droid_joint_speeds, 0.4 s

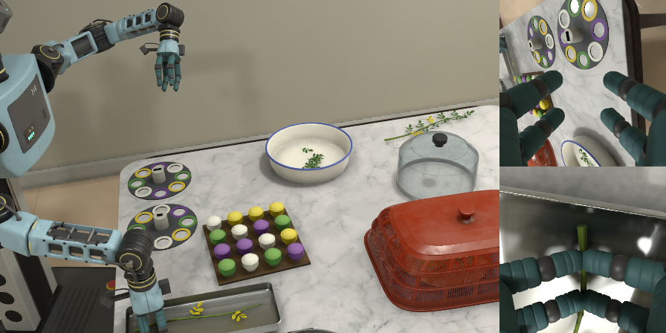R joints 82 61 -92 61 89 -80 -113, 527 -500 760, 0 -4 -100, -40 92 -4, 0, tips 19 -6 109, 19 6 109, -19 6 109, -19 -6 109. L joints 53 76 -37 102 126 -89 -62, 431 264 964, 0 -71 -71, 0 71 -71, 32, tips 18 24 131, 19 -24 131, -19 -24 131, -19 24 131. Torso joints 569. Base. Camera 915 -1361 1786, -13 81 -57, 99 10 -9

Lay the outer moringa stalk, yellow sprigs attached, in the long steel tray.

[0.02, 0.01, 0.00, 0.04, -0.02, -0.01, 0.05, 0.96, 0.000, -0.028, 0.010, 0.000, 0.038, 0.024, 0.000, 0.036, 0.019, 0.000, -0.036, 0.020, 0.00, 0.00, 0.00, 0.00, 0.00, 0.00, 0.00, 0.71, 0.000, 0.000, 0.000, 0.000, 0.000, 0.000, 0.000, 0.000, 0.000, 0.000, 0.000, 0.000, 0.000, 0.000, 0.000, 0.000]
